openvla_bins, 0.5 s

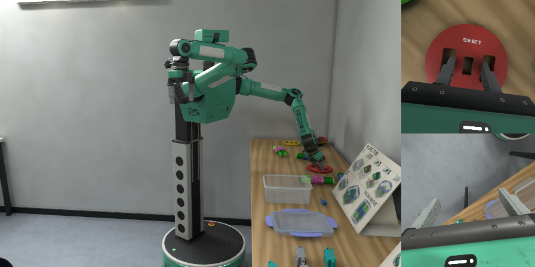R -78 -142 1386, 1 97 23, 61 -19 77, 110. L 725 207 2025, 46 79 40, 42 20 -88, 48. Base. Camera 692, -2 -97 -23

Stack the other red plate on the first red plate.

129 128 128 128 128 128 255 129 105 126 128 128 128 79 128 128 128
